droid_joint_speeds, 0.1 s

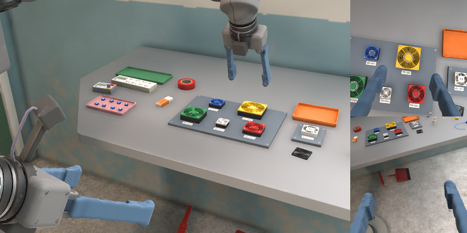R joints 37 65 -27 104 -92 79 -68, 546 -272 192, 31 75 -58, 93 -37 1, 124. L joints 107 22 -125 62 -117 99 81, 698 323 147, 11 43 -90, 97 -25 0, 79. Camera 747 -659 537, -22 86 -47, 97 24 -1

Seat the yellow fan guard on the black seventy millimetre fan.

done
